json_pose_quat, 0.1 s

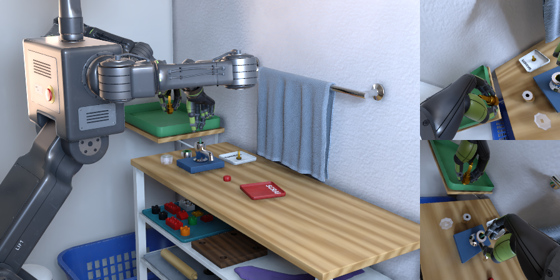R 456 43 150, -1 1 -100, 85 53 -1, 22, tips 15 29 124, 24 65 125, 6 65 125, -10 41 66, -22 39 60. L 478 239 174, 0 1 -100, -100 -9 0, 20, tips 16 -29 124, 24 -65 125, 6 -63 125, -10 -43 56, -22 -42 51. Base. Camera -691 -1605 681, 57 78 -28, 81 -59 0
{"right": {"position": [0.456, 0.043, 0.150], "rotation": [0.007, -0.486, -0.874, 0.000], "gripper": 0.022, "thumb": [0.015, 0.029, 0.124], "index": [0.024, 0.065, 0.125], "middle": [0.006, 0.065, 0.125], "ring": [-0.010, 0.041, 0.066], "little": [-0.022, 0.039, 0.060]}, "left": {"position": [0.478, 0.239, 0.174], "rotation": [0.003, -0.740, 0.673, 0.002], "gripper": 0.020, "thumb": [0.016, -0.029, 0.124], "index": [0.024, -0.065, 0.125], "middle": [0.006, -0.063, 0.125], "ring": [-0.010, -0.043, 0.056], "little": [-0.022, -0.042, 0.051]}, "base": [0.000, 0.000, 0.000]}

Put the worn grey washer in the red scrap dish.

{"right": {"position": [0.472, 0.053, 0.147], "rotation": [0.006, -0.486, -0.874, -0.001], "index": [0.024, 0.064, 0.126], "little": [-0.021, 0.039, 0.060]}, "left": {"position": [0.477, 0.239, 0.175], "rotation": [0.003, -0.741, 0.672, 0.002], "gripper": 0.006, "thumb": [0.016, -0.048, 0.118], "index": [0.023, -0.056, 0.122], "middle": [0.006, -0.054, 0.121], "little": [-0.021, -0.041, 0.051]}}
